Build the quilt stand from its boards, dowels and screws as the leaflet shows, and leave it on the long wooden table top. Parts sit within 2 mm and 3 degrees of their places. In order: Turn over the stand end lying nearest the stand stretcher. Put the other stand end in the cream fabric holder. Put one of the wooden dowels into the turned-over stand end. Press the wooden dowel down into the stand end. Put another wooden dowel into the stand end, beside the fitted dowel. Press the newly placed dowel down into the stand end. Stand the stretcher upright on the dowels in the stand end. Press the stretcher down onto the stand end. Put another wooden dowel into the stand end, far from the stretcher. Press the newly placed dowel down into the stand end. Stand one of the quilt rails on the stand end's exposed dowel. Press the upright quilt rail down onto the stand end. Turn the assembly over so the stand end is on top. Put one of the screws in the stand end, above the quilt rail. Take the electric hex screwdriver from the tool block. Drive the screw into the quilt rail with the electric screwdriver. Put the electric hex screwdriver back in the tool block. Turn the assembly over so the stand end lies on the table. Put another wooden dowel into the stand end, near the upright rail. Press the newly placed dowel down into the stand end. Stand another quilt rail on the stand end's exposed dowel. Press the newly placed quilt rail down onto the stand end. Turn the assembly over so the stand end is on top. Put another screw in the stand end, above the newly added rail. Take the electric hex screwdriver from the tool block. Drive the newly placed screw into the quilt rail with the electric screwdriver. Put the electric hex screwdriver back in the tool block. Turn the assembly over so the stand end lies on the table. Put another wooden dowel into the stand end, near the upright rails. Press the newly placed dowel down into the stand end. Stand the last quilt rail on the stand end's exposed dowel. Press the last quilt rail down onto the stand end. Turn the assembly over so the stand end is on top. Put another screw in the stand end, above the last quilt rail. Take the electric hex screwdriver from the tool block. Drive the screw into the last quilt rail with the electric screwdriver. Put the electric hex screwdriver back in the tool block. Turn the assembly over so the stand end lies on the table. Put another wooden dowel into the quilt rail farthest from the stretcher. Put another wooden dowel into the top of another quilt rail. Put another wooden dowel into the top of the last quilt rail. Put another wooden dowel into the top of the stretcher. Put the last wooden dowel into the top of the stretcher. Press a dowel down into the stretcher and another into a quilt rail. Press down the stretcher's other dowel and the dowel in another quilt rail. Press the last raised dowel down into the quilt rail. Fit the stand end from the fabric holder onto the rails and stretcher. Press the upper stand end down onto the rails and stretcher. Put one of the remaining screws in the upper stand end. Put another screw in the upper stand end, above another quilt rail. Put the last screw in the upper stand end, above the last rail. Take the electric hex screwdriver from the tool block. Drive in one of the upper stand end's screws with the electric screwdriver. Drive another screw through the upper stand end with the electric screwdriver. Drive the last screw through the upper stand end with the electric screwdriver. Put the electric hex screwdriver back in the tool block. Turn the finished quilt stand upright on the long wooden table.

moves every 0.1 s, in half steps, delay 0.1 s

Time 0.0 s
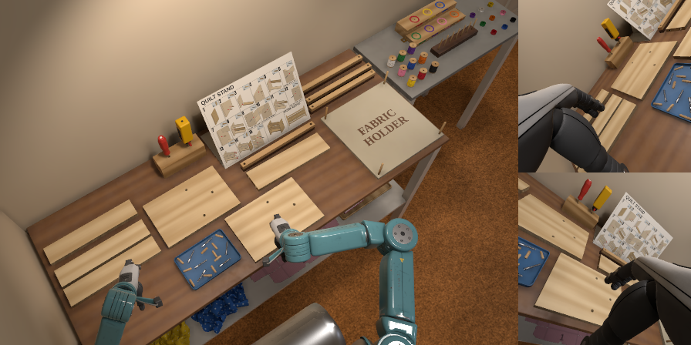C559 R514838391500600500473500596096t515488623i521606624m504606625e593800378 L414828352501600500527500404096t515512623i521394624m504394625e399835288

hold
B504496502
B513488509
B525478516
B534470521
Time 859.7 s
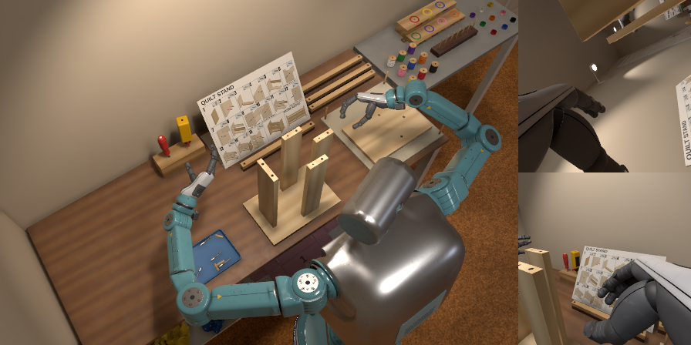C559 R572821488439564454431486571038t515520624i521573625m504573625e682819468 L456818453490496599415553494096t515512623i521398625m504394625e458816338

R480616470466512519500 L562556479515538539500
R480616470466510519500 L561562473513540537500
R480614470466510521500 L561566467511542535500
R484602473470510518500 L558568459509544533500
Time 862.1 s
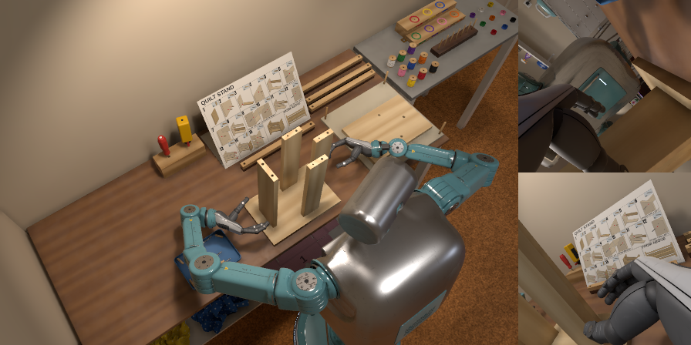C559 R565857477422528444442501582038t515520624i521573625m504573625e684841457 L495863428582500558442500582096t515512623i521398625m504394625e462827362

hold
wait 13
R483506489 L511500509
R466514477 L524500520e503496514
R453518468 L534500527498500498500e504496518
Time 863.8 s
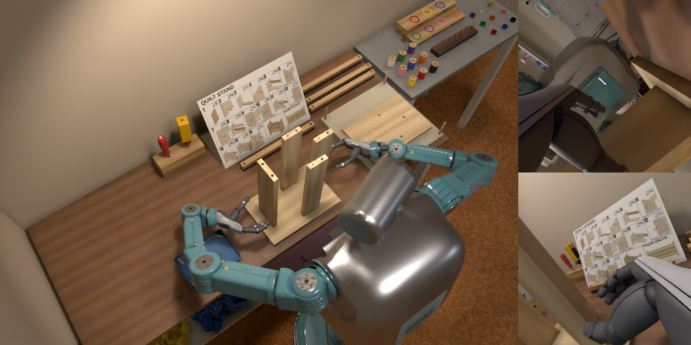C559 R562858475422528444442501582038t515520624i521573625m504573625e682841459 L498863430582500558442500582096t515512623i521398625m504394625e462827363

R449518466500500502500 L536500527
R458514470e468542499 L530500521
R472510480 L521500516
R487506491 L511500507500498500500
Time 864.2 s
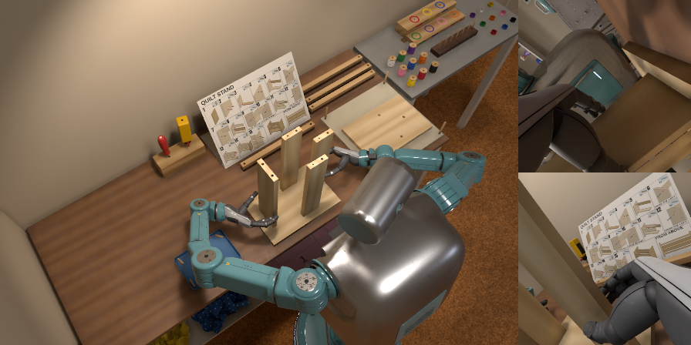C559 R553861469422527444442500581038t515520624i521573625m504573625e675847461 L504862434582500558442501582096t515512623i521398625m504394625e463827367

L504500502
hold
R500500500 Li501496499
Li501495498
hold
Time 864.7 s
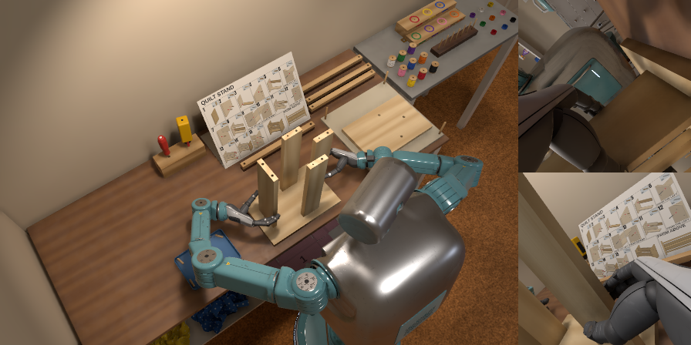C559 R552862469422527444442500582038t515520624i521573625m504573625e675849460 L504862435581500558442501581096t515512623i521396625m504394625e463827367

Li500498499
hold
Rt500505500i500496500m500495500 Lt500490501i500505500m500506500
Li500499500m500511500
Rt500505500i500496500m500495500 Lt500492501m500512500
Rt500504500i500496500m500495500 Lt500498500i500498499m500499500
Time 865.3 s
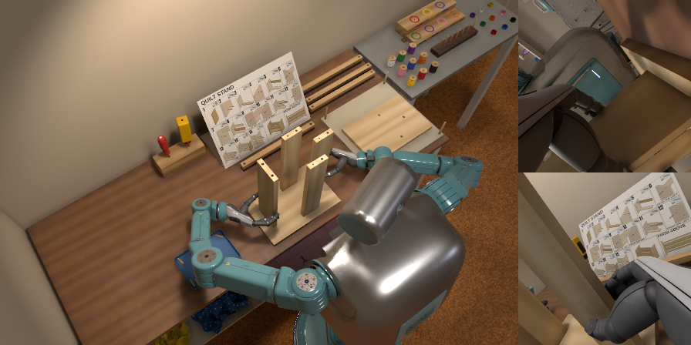C559 R552862469422527444442500582028t516525624i521569625m504568625e675849460 L504862435581500558442501581090t515504624i521397625m504402625e463827366

Rt500504500i500496500m500495500 Lt500481502i500510502m500503500
Rt500504500i500496500m500495500 Lt501463500i499522504m501510501
Rt500504500i500496500m500495500 Lt502450495i499530503m501516500
Rt499504500i500496500m500495500 Li499530503m500514500
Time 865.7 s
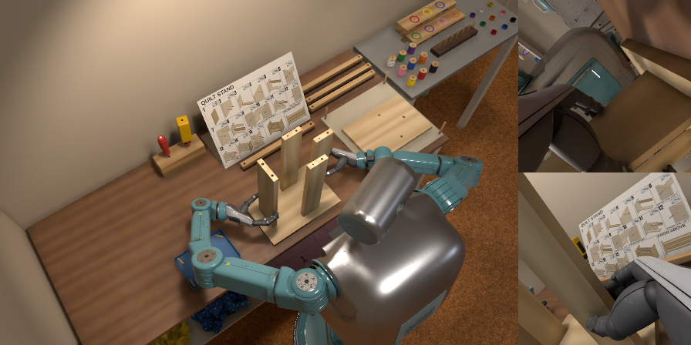C559 R552862469422527444442500581019t516529624i521565625m504562625e675849460 L504862435581500558442501581085t515502625i521401626m504403626e463827366

Rt499504500i500496500m500495500 Lt503450493i499530502m500515499
Rt500502500i500496500m500500499
Rt500500499i500496500
Rt501508498i500496499m500496498
Rt502525491i499486494m500489496
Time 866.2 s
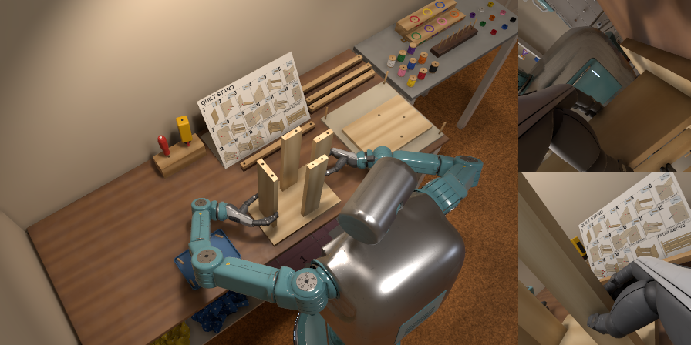C559 R552862469422527444442500582015t515531624i521561626m504561625e675849460 L504862435581500559441501581084t515501625i521401626m504402625e463827366

Rt505539482i499477489m500484494
Rt505542478i499474487m501484493
Rt506541477
Rm502484492
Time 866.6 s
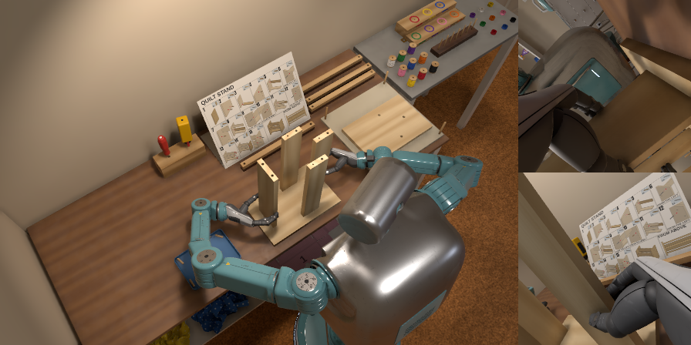C559 R552861469422527444442500581011t515533624i518559625m504560625e675849460 L504862435581500559441501581084t515501625i521401626m504402625e463827366

Rt506541478
hold
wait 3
R500484500t504540478 L502484500
R500466500 L502466500
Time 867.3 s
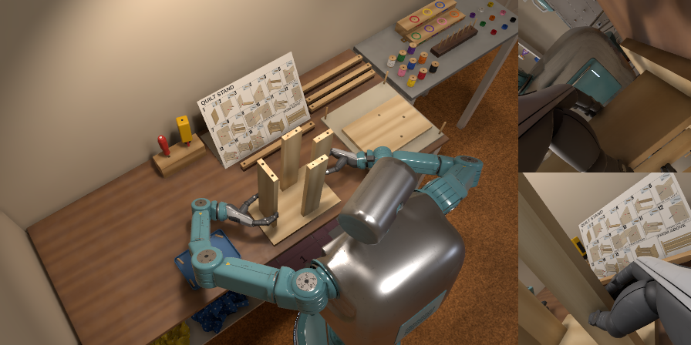C559 R552861469422528444442501581011t515533624i519559625m506560625e675849460 L504862435581500559441501581084t516501625i522401626m504402625e463827366

R500444500498500500500 L500444502498500498500
R498432500494500497500 L498436502493502493500
R496438504485500491500 L496442504483502487500t498451493m499516500
R491454507475500484500 L494456505475500482500
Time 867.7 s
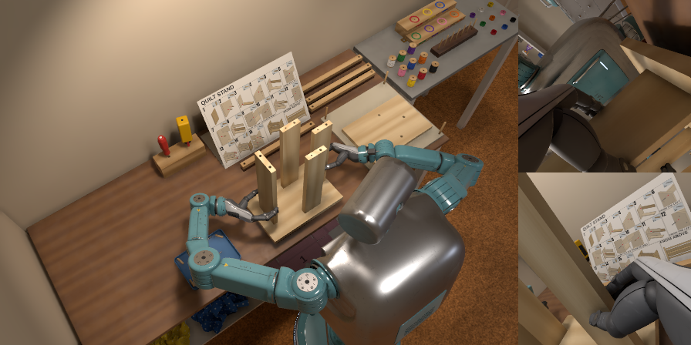C559 R552849469423527442442511581011t512534624i519560625m506560625e674847462 L504850436581500558442511581084t519501625i522401626m505402625e462823365

R489466511470500479500 L491466507470500477500
R489472511468500477500t508539479 L491472507468500477500
R489476513470500479500 L489478509468500477500
R487480513470498479500 L489480511470500475500
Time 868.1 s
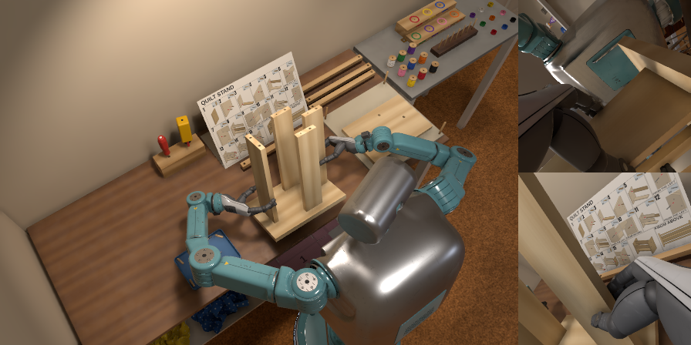C559 R549845471427526437446534577011t512534624i519560625m506560625e667846469 L502846437581501559445535576084t518501625i522401626m505402626e463824367

R487484515470498479500t510539480i501475488 L487482513470500475500e506508519
R487482517470500479500 L487482515468500477500e507506517
R487484517470500477500 L487482515468500477500e507508515
R485484515470500477500 L487484513468500475500t498451493i499528502e505508510
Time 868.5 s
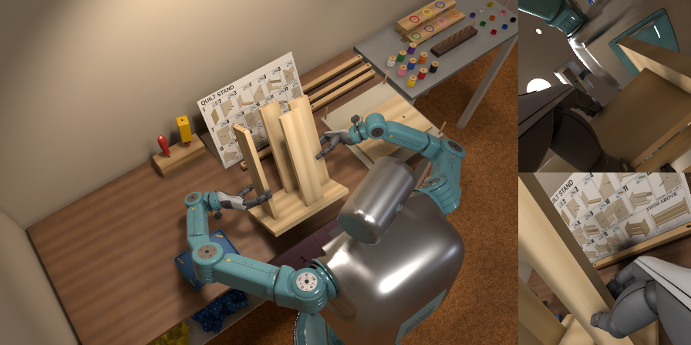C559 R546842475431522431453559566011t513534624i520560625m506560626e658844475 L499843440581500558453559565084t517501625i522402626m505402626e464825370

R485486513470500477500 L489486513468500475500
R487486515468500479500t509538480i500476488 L489484513468498477500
R487484513468500479500 L489482513470498477500
R487484511470500479500 L489484511470500477500
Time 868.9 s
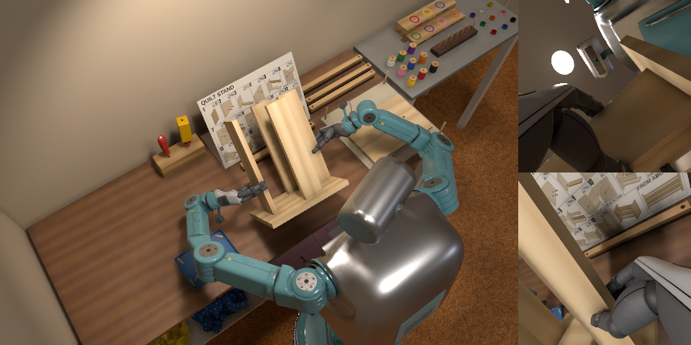C559 R543840478434517426464579549011t512534624i518560625m506561626e648842479 L496840443581500558465580549084t515502624i522403627m505403626e464827370

R487484511470500477500t511539479i501474487 L489484509468500477500
R489486509468500477500 L491484509468498477500
R489486507468500479500 L491484507468498477500
R492486505470500479500t511539478m498481491 L494484505468500477500t503450494
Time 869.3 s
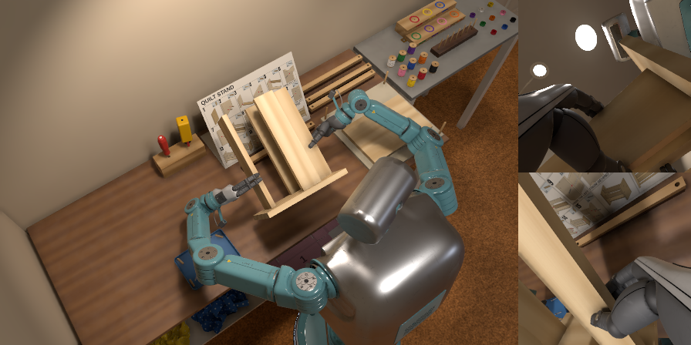C559 R541837480437510423479593530011t513534624i521560625m507561626e639838483 L493838445581500558479593529084t513502624i522403627m505403626e464827368

R492484503470500477500 L494484503468500477500
R494484501468500477500m500482491 L496484502468498477500e488488475
R496484500468500479500t510539479m504485493 L496484500470498477500t505450494e488484473
R496486498468500479500t510537480i498475488 L498482498470500479500
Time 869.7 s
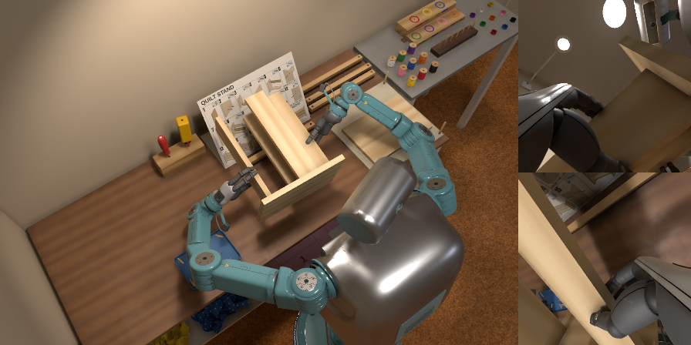C559 R540835481437503422494600508011t515535624i522561625m502561626e632835485 L492835446581500558496600506084t514502624i522403627m504403626e462826363

R499486494468500477500 L500482496468500479500
R501484492468500477500m502483492 L503484494468500477500
R501486490468500477500 L503484490470498477500
R501486488468500479500 L505482490470498479500
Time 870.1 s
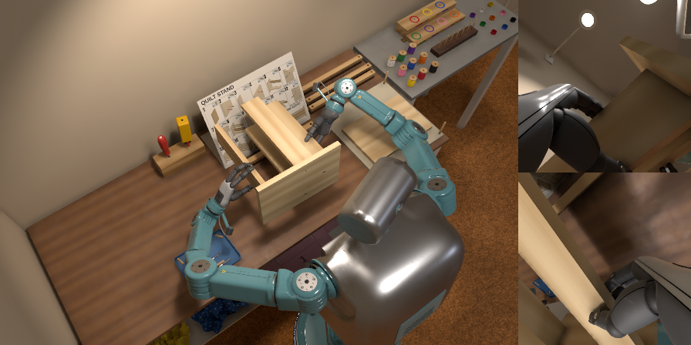C559 R539832480437495422511598485011t516535624i524561625m504562626e626833485 L492832445581500558512598484084t514502624i521403627m504403626e460823355

R503486486468500479500t507537480i496474487m500482491 L505482488468500479500
R505484484468500477500 L507482487468500477500
R506484482468500477500 L509482485470500477500t506450494i499525502e495480459
R508484481468500477500 L510482483470500477500e495476459
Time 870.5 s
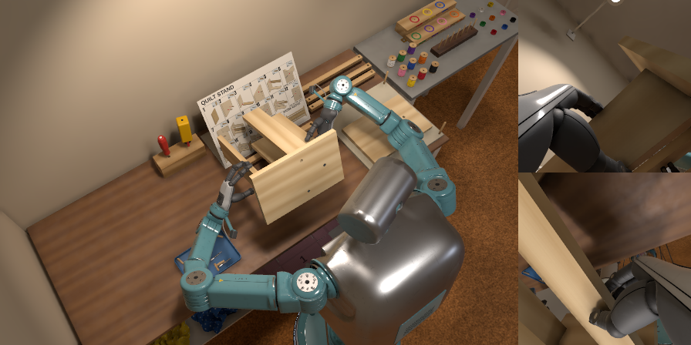C559 R540830478436488424527589463011t515535624i522561625m502561626e623832485 L493829443581500558528588462084t514502624i521403627m504403626e458819346

R510486479468500477500 L511482483470500479500
R510486479468500477500 L512484481468500479500
R510484477468500479500 L512482481470500479500
R510484475468500479500 L512482479470500477500
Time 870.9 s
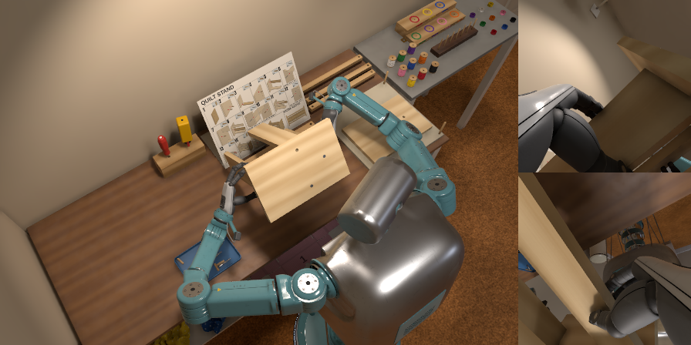C559 R542827474433482428540573445011t516535624i522561625m502561626e622834485 L494827439581500558540572443084t515502624i520403627m503403626e458815336

R512486475468500477500 L512482479470500477500
R512486475466500477500 L512482479470500477500
R510486475466500477500t507538480i497473487m503483492 L512484479470500479500
R510488477468500477500 L512486479470500479500
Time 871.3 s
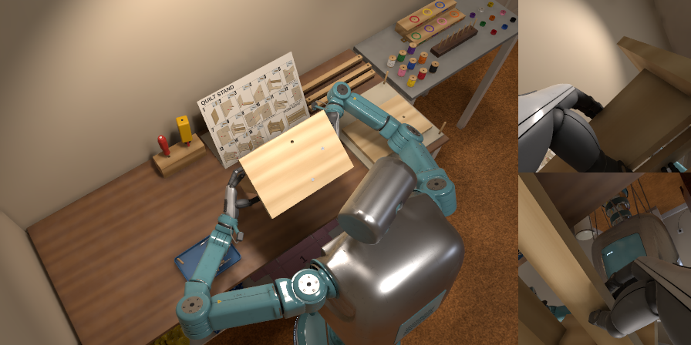C559 R544825470430477433550551430011t516535624i522561625m502561626e625838483 L497824435581500558551549429084t515502624i520403627m503403626e460812326

R510488477468500477500 L512488481470500479500
R510492477468500479500 L512490481470500477500t506449493
R510496479468500479500 L511494483470500477500
R508504481468500477500 L509502485470500477500
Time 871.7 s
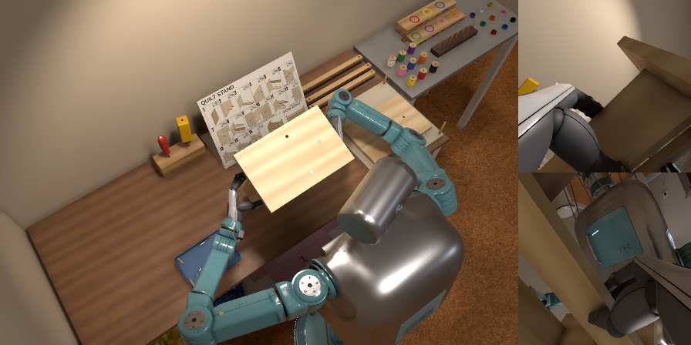C559 R546824466426474438556525421011t517534624i523560625m504561626e628842482 L499823431581500558557523421084t514502624i520402626m503403626e462811317

R506512482468500479500 L507510489472500480500
R505518484471500481500 L505518490473500482500
R503530488481500488500 L505530492483500489500
R501538492491500493500 L504538496492500495500
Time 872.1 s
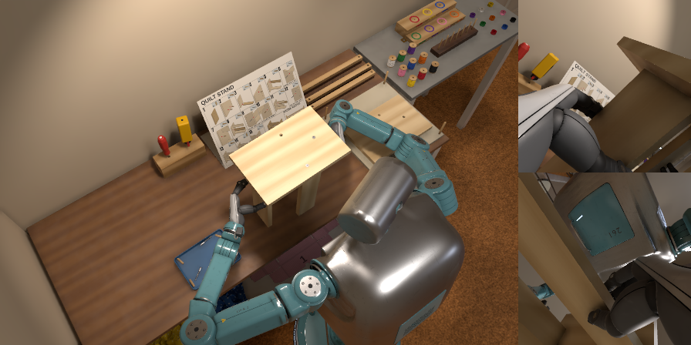C559 R547828464422473444558502419011t517534624i523560625m504560626e632847479 L500827429581500558558500419084t515501625i520402626m503403626e464811313

R500536496 L502534500
R498524496 L500524500
R498510496 L502510500e495494510
Le497494508
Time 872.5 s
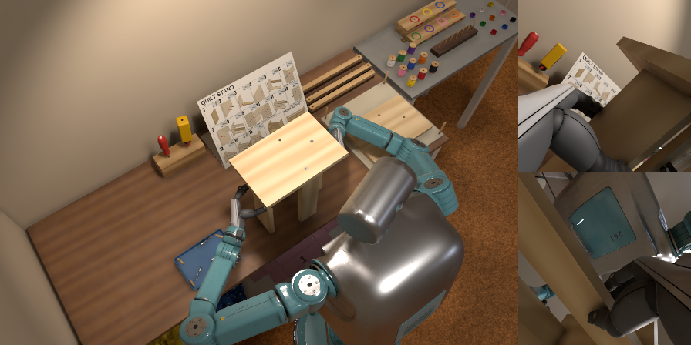C559 R547834463422473444558500419011t517534624i523560625m504560626e632849478 L500834429581500558558498419084t514501624i520402626m503402626e463811315

Rt504538480 L502496500
hold
hold
hold
hold
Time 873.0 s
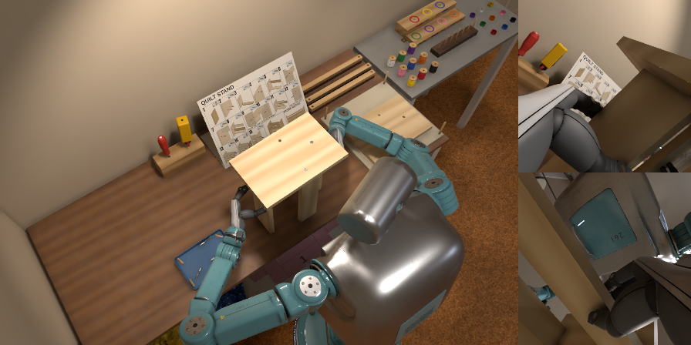C559 R547834463422473444558500419011t517534624i523560625m504560626e632849478 L500834429581500558558498419084t514501624i520402626m503402626e463811315

Re505484508
Re511470517
Re512462521
Re508462521
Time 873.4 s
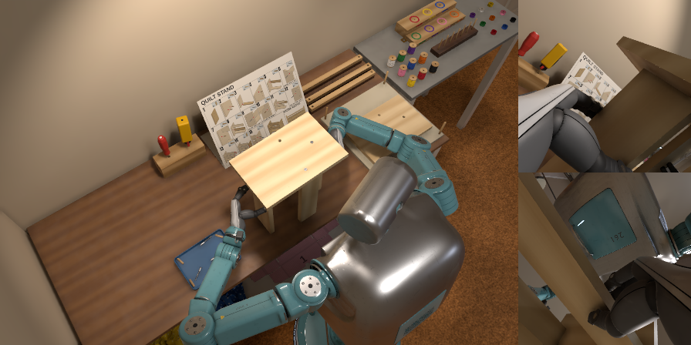C559 R547834463422473444558500419011t517534624i523560625m504560626e634844480 L500834429581500558558498419084t514501624i520402626m503402626e463811315

Re506462519
Re505464516
hold
hold
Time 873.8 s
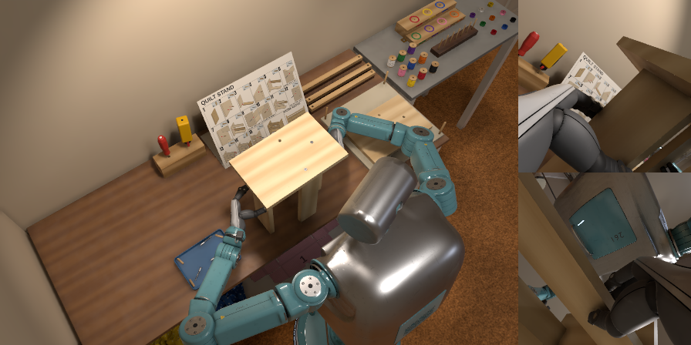C559 R547834463422473444558500419011t517534624i523560625m504560626e635838483 L500834429581500558558498419084t514501624i520402626m503402626e463811315

R500496496
R499502494500500504500 L502496500502500504500
R499510494499500508500 L502496500499500508500
R499514494499500508500 L502498502499500508500
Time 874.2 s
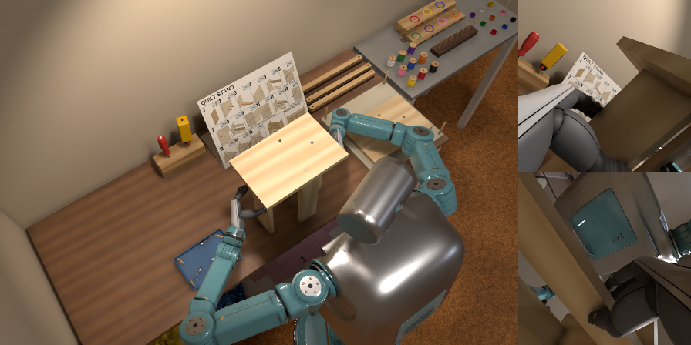C559 R547836463422471444558501419011t517534624i523560625m504560626e634839483 L500834429581502558558499419084t514501624i520402626m503402626e463811315

R499512494497500506500 L502500502499500506500
R497508494
L502498500502500504500
hold
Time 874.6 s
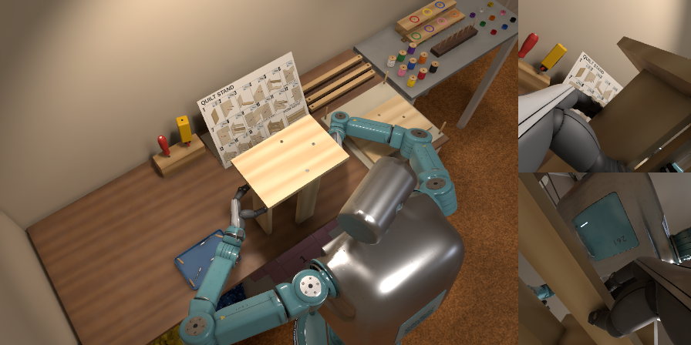C559 R547838463423468445558501418011t516534624i523560625m504560626e634841482 L500834429581504558558499418084t514501624i520402626m503402626e463811315

L502498500
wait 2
R498502496t502520492i497486494m500491496 L502502500t503474500i501513502m500508500
Rt500501500i500499500m500499500 Lt499500500i500501500m500501500
Rt500499500i501501500m500501500 Lt500501500i500499500m500499500
Rt501499500i501502500m500502500 Lt500502500m500499500
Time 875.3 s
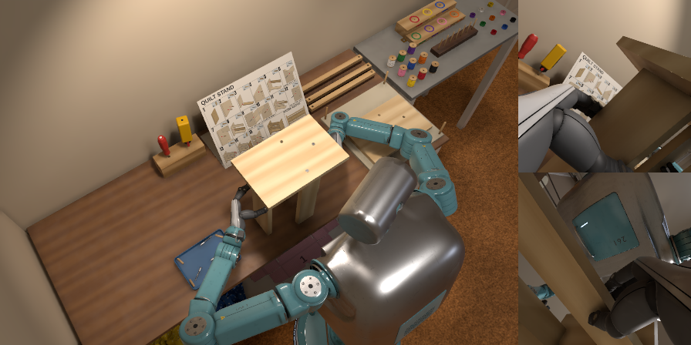C559 R547838463423468445558501418014t516532624i522561625m504561626e634841482 L500835429581504558558500418087t514503624i520400626m503401626e463811315

Ri500502500m500502500 Lt500501500i500499500m500498500
Rt500499500i500503500m500503500 Lt500502500m500497500
Rt500492500i500509501m500508500 L500502502t501508499i501498500m501494500
Rt499486499i499511500m500510499 Li501497499
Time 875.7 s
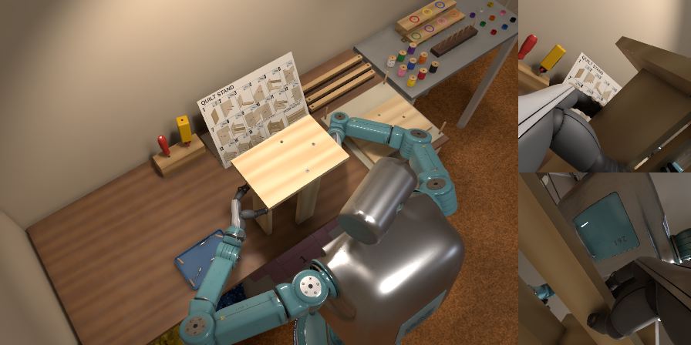C559 R547838463423468445558501419021t516529624i523566625m504566626e633841482 L500835429581505558558501419095t514507624i520398625m503397626e463811315

Rt499490500i498508500 Li502496499
Rt499496500i498503500m500504500 Li501496499
hold
Li500499500
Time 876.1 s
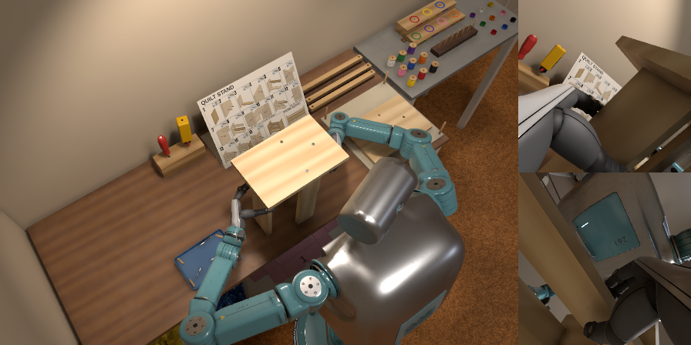C559 R547838463423468445558502419038t515520624i521573626m504573625e633841482 L500835429581505558558501419096t515513623i521394624m504394626e463811315

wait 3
Li500501500
hold
hold
R509502507 L489498491
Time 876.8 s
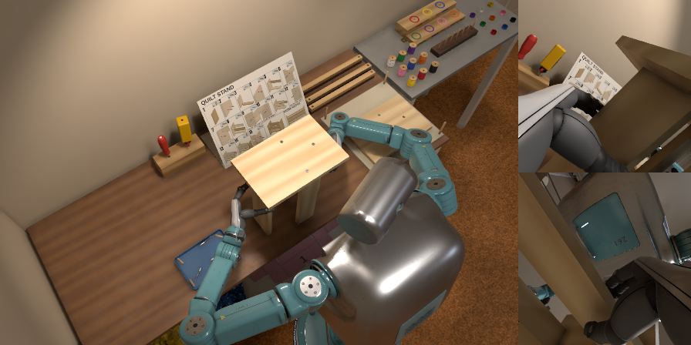C559 R547838463423468445558502419038t515520624i521573626m504573626e633841482 L500835429581505558558501419096t515513623i521395624m504394626e463811315

R521508516 L475498482
R534514523 L464498475
R542516530 L462498473
R542516530 L470498477
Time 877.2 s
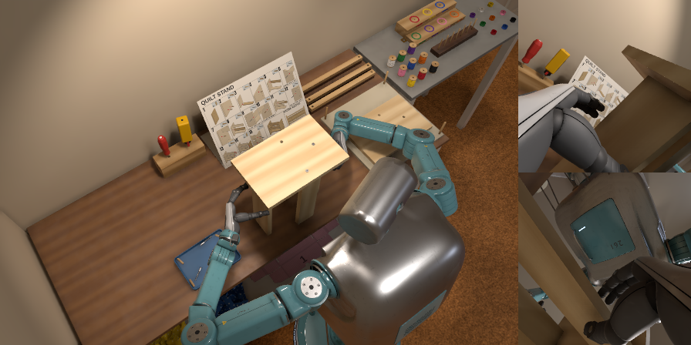C559 R554841467423469445558502418038t515520624i521573626m504573626e637841482 L493834424581505558558501419096t515513623i521395624m504394626e465811309

R536514525 L481498484
R527510518 L491500493
R517506513e506492503
R507504507
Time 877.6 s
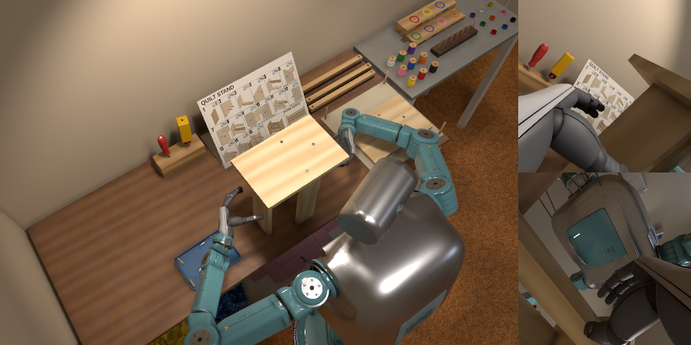C559 R559843471423468445558502418038t515520624i521573626m504573626e640840482 L491834422581505558558501419096t515513623i521395624m504394626e467811307

hold
L500500500
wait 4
L500498500
hold
